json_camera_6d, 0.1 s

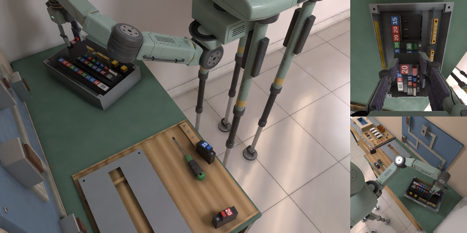R -414 -315 1154, 2 60 80, 63 -63 46, 39. Base. Camera 923, -1 -60 -80
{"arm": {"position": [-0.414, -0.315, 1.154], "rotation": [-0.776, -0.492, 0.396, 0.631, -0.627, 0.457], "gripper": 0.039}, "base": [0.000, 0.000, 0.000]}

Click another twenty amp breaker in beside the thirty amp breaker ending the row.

{"arm": {"position": [-0.441, -0.336, 1.179], "rotation": [-0.787, -0.485, 0.382, 0.617, -0.633, 0.468], "gripper": 0.030}, "base": [0.000, 0.000, 0.000]}
